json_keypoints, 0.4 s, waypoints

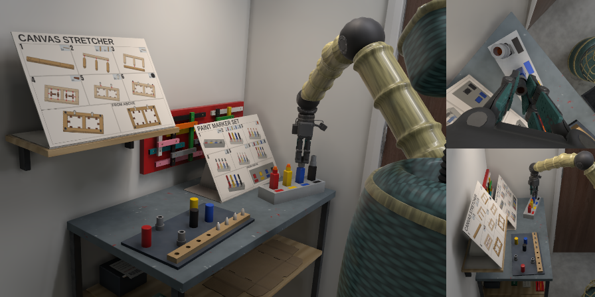R 761 -557 948, -1 0 -100, -64 76 0, 17. Base. Camera -167 715 1368, 71 -65 -25, -66 -75 5
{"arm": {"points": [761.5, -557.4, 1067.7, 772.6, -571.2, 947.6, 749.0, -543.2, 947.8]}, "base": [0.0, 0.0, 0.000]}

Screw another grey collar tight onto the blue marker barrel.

{"arm": {"points": [761.3, -558.1, 1068.2, 776.6, -576.4, 948.0, 743.0, -539.7, 948.4]}, "base": [0.1, 0.0, 0.000]}
